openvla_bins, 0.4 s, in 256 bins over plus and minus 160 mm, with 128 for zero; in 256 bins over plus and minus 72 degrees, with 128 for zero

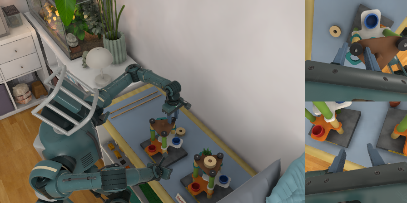R 60 328 1638, 34 8 94, 90 28 -35, 53. L 105 90 1744, 3 73 68, -72 49 -49, 40. Base. Camera 1480, -3 -73 -68

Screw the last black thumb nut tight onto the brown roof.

128 128 128 128 128 128 124 128 128 128 125 67 72 93 128 128 128
